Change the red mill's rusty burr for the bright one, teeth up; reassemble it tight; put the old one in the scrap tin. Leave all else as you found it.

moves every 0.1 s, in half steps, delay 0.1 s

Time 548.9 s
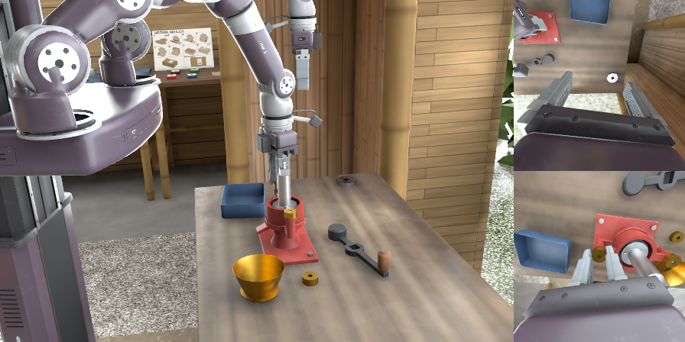C520 R508606519500600500542500409026e475494493 L525560568499600500507500600094e471462554

R498462498500514500500
R498450498500528500500
R498426498500548500500
R498406496500564502500
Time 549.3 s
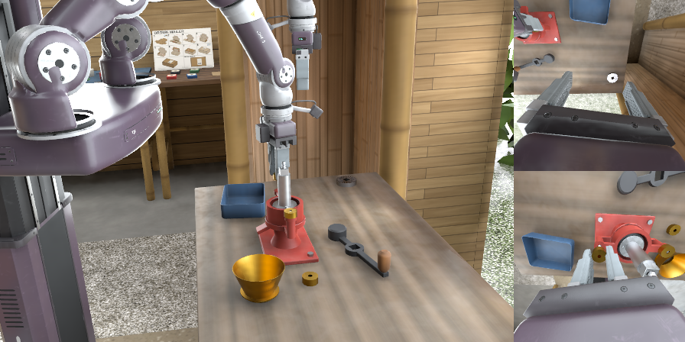C520 R508597519501600501529500404026e472485491 L525560568499600500507500600094e471462554

R504400486500580502500
R514410470500590502500
R528446442500594502500
R542486418498594502500
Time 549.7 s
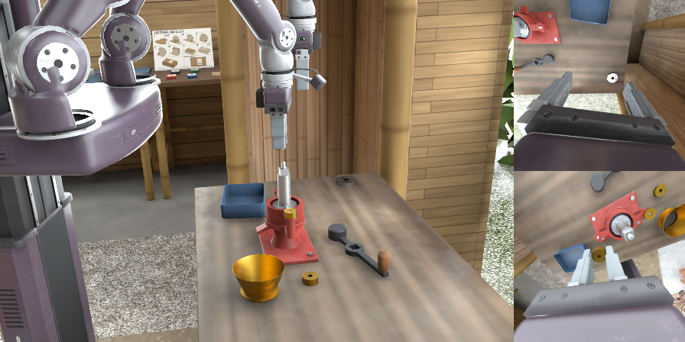C520 R510580516500600501478501402026e468476486 L525560568499600500507500600094e471462554

R550518400498592500500
R554534394498590500500
R554538390500588500500
R554538390498588500500
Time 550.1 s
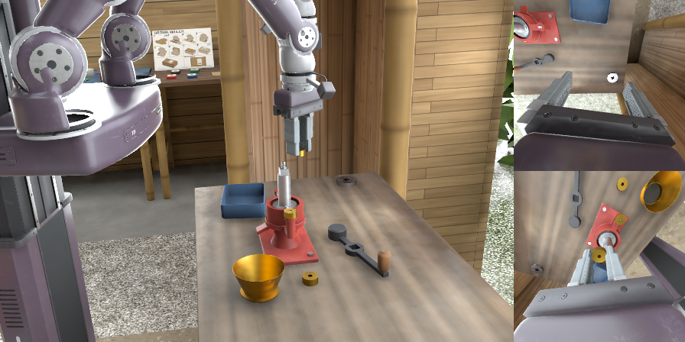C520 R521583495500600501417500444026e477478472 L526560568499600500507500600094e471462554

R554542392498590500500
R552552398498592500500
R542572416498594498500
R528592440498594498500
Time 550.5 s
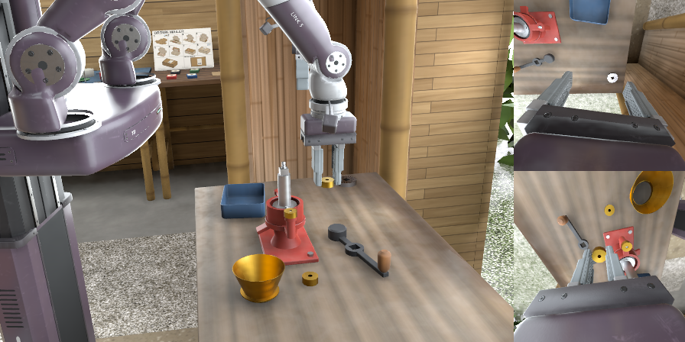C520 R533593473499600501400499507026e487488462 L525560568499600500507500600094e470462554

R514610468498594498500
R504620488500590498500
R498618498500582498500
R498608500500574498500e524590504 Le502504500
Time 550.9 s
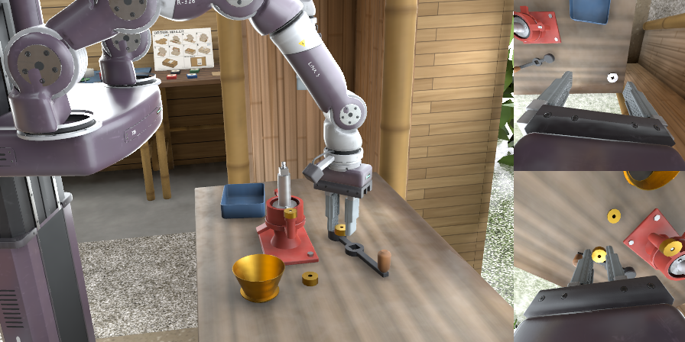C520 R536613467500600500421499562026e492502460 L525560568499600500507500600094e470462554

R498584500500558500500
R496560500500540500500
R498538500500520498500
R496526500
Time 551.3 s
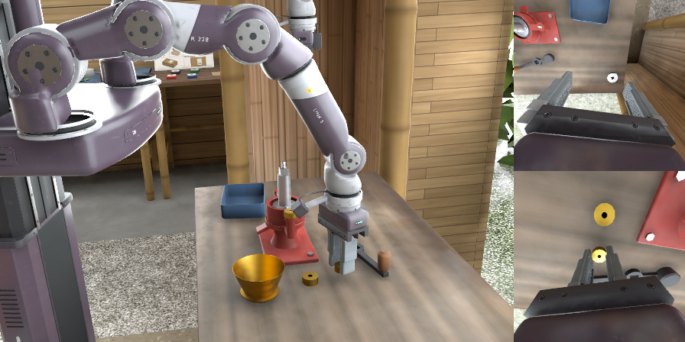C520 R536632467499600500456499590026e496520461 L526560568499600500507500600094e470463554

R496514498
hold
hold
R498504498500500500500
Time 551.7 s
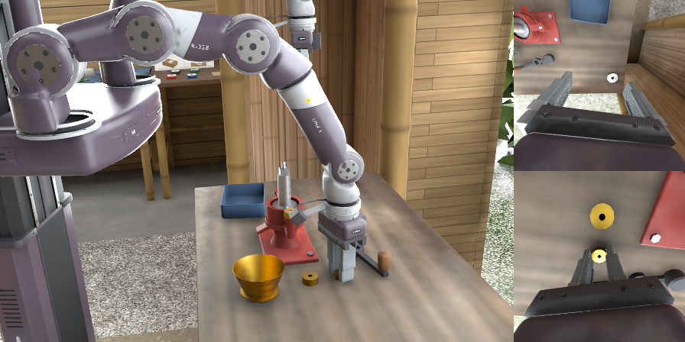C520 R536634467500600500457500590026e496521461 L525560568499600500507500600094e470463554

R498504498500500500510
R498502498500500500503
R498498498
R498494500500500500508
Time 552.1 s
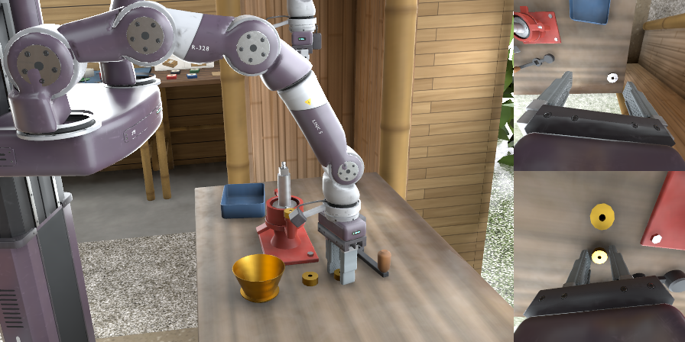C520 R536635467500600500457500591029e496521461 L526560568499600500507500600094e470463554

hold
hold
R498496498
R498488498
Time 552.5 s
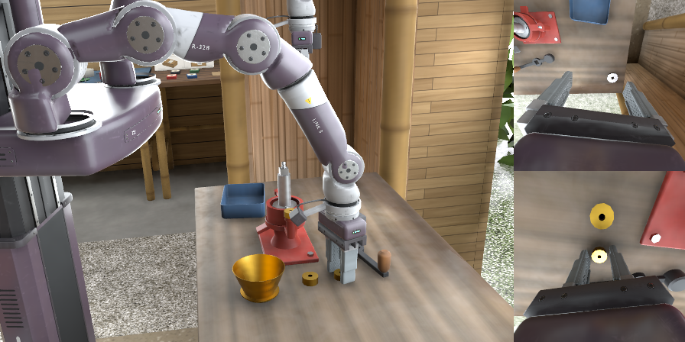C520 R536635467500600500458500591037e496521461 L525560568499600500507500600094e470463554

R498476498500502500500
R498470500500516500500
R498468500500536500500
R498456498500560500500
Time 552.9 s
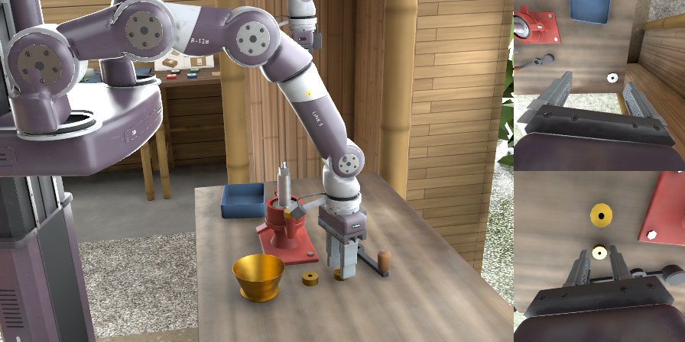C520 R536631467500600500462500592037e495517461 L525560568499600500507500600094e470463554

R498444498500578500500
R498438498500588502500
R498434500502594502500
R498432500500596500500
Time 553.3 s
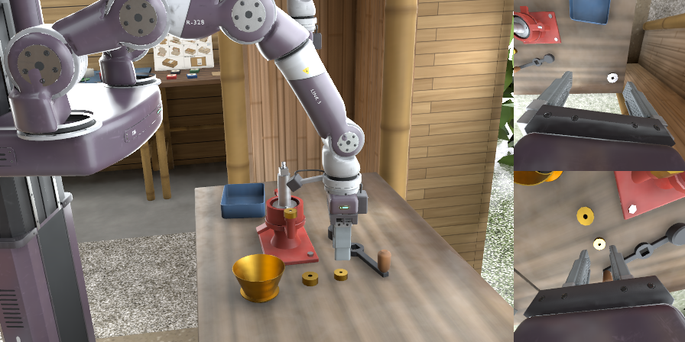C520 R536618467500600500522500598037e493504460 L525560568499600500507500600094e470463554

R496434500500596502500
R490442504500596502500
R484452508500596502500
R474464518500596500500
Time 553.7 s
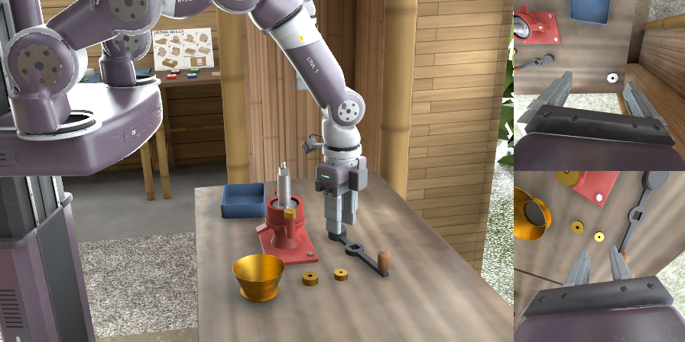C520 R535606468500600500580499560037e490494461 L525560568499600500507500600094e470463554

R464476526500596500500
R454486532500596502500
R448492536500596502500
R446496538500596500500
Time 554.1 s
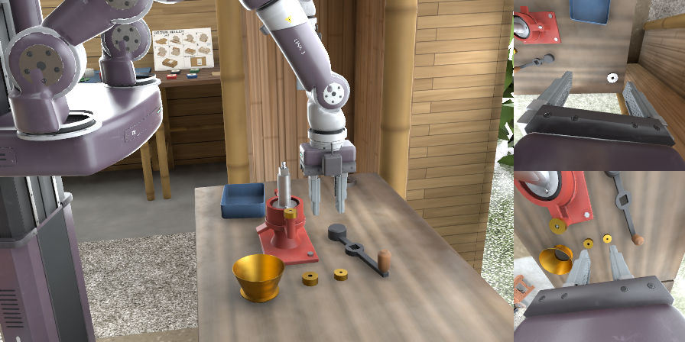C520 R528601473500600500600500503037e487489464 L525560568499600500507500600094e470463554

R448496538500594500500
R450496534502588502500
R456496530502578502500
R468498522500556500500
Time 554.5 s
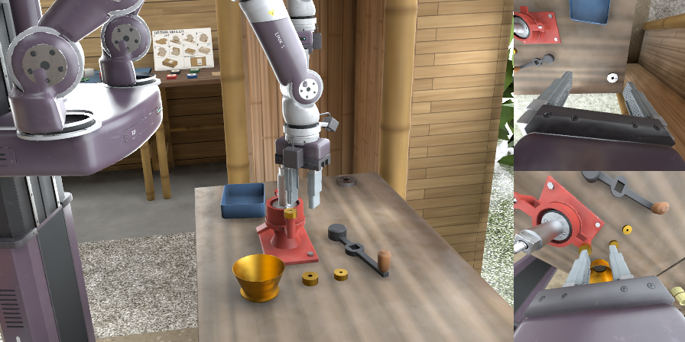C520 R517601482500600501575500434037e481484470 L525560568499600500507500600094e470463554

R480498514500534500500
R488498504500516500500
hold
hold
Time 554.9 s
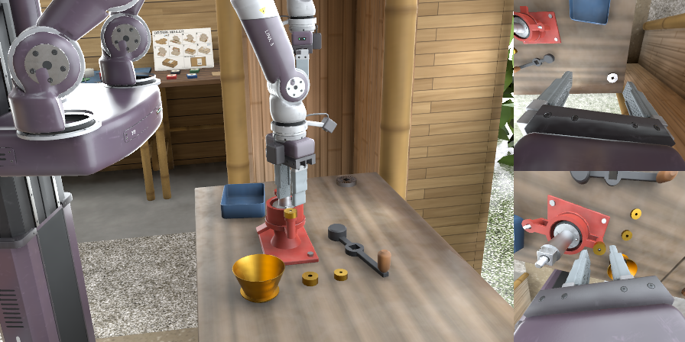C520 R513601485501600500558500419037e480483472 L525560568499600500507500600094e470463554

hold
R498498498500500502500
hold
hold
hold
